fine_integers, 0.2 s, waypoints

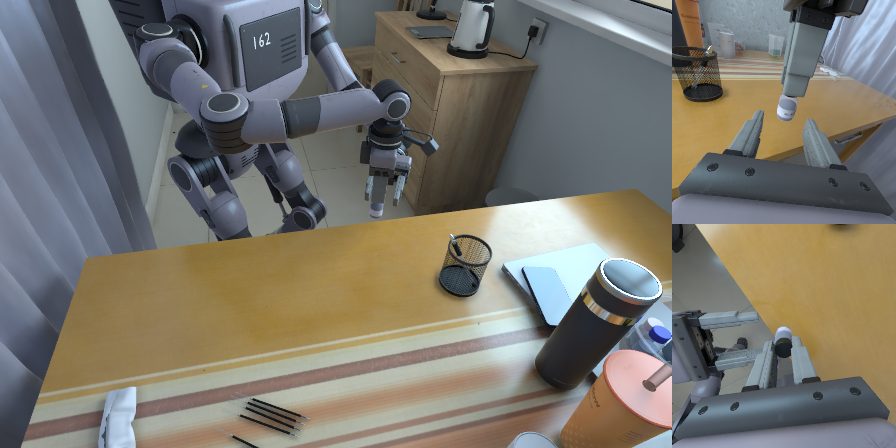R 536 -147 114, 0 0 -100, 41 -91 0, 24. L 524 -99 71, 28 -94 -22, -96 -29 1, 56. Camera 811 -779 624, -39 64 -66, 84 54 3
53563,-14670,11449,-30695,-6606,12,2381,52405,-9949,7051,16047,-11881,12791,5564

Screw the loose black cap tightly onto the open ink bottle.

53642,-14475,11462,-30690,-6592,-28,0,52393,-9955,7052,16044,-11880,12789,5563
